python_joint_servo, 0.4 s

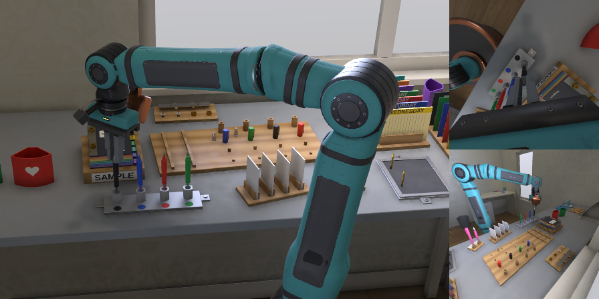R joints -73 -12 114 0 78 93, 198 445 136, 0 0 -100, 35 94 -1, 10. Camera -1189 -23 1047, 84 13 -52, 17 -98 3
arm.servo_j([-1.272, -0.212, 1.993, 0.001, 1.365, 1.631])
arm.gripper.move(0.010)

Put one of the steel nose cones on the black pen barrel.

arm.servo_j([-1.272, -0.209, 1.993, -0.003, 1.368, 2.617])
arm.gripper.move(0.000)
